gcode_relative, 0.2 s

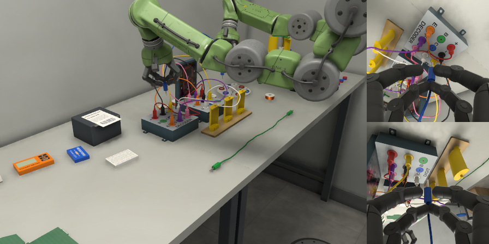R 581 -66 172, -25 55 -80, -94 -35 5, 12, tips 18 -14 131, 18 14 130, -18 6 144, -18 -5 142. L 595 245 188, 9 -40 -91, 80 57 -17, 12, tips 18 14 131, 18 -14 130, -18 -3 145, -18 9 145. Base. Camera -140 1025 560, 58 -69 -43, -76 -65 0

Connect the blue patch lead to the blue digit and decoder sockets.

T1 G91 G1 X-0.3 Y11.9 Z-18.0 A0.4 B-1.8 C5.0 S11.6
T2 G91 G1 X-2.0 Y-4.1 Z-23.4 A0.1 B-3.3 C0.0 S12.0
